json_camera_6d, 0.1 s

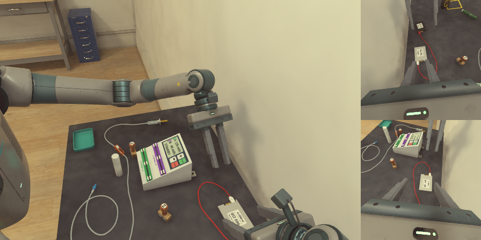R 162 246 610, -25 16 95, 93 -22 28, 90. L 125 130 751, 24 97 0, -93 23 -29, 30. Base. Camera 708, 0 -78 -62
{"right": {"position": [0.162, 0.246, 0.610], "rotation": [-0.259, -0.962, 0.092, 0.932, -0.224, 0.284], "gripper": 0.090}, "left": {"position": [0.125, 0.130, 0.751], "rotation": [0.280, -0.071, -0.957, -0.929, 0.233, -0.289], "gripper": 0.030}, "base": [0.000, 0.000, 0.000]}

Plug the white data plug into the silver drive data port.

{"done": true}
